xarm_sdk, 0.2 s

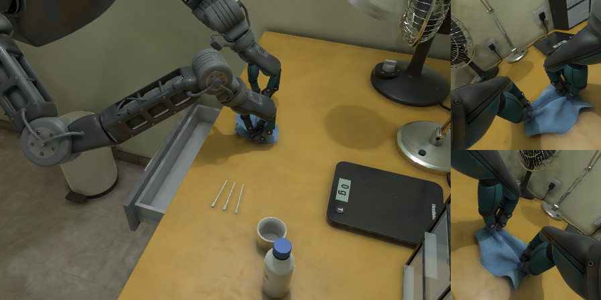R 591 -22 915, -6 8 -100, 85 53 -1, 0, tips 15 38 125, 21 51 126, 4 50 125, -13 47 121. L 560 76 937, 3 -9 -100, -97 -24 0, 0, tips 16 -40 125, 22 -52 126, 4 -49 125, -12 -47 122. Base. Camera 865 -679 1561, -34 62 -71, 88 48 0
right.set_servo_cartesian([590.7, -21.9, 915.2, -179.4, -5.5, 122.1])
right.set_gripper_position(0)
right.move_thumb(14.8, 37.9, 125.0)
right.move_index(21.2, 51.2, 125.5)
right.move_middle(3.7, 50.4, 124.9)
right.move_ring(-12.7, 47.1, 121.4)
left.set_servo_cartesian([559.7, 75.9, 937.5, -179.8, -5.5, -76.1])
left.set_gripper_position(0)
left.move_thumb(15.9, -40.0, 125.2)
left.move_index(22.2, -52.4, 126.2)
left.move_middle(3.5, -49.0, 125.4)
left.move_ring(-12.5, -47.3, 121.9)
base.move(0.0, 0.0, 0.0)

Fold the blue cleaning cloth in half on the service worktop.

right.set_servo_cartesian([589.9, -22.5, 922.2, -179.3, -5.6, 122.1])
right.move_thumb(15.9, 51.7, 120.2)
right.move_index(20.5, 44.6, 123.1)
right.move_middle(4.0, 48.6, 124.0)
right.move_ring(-12.6, 47.2, 121.1)
left.set_servo_cartesian([559.7, 75.9, 940.5, -179.8, -5.5, -76.1])
left.move_thumb(16.5, -55.1, 119.9)
left.move_index(20.6, -43.2, 122.7)
left.move_middle(3.9, -46.1, 124.0)
left.move_ring(-12.5, -48.0, 121.9)
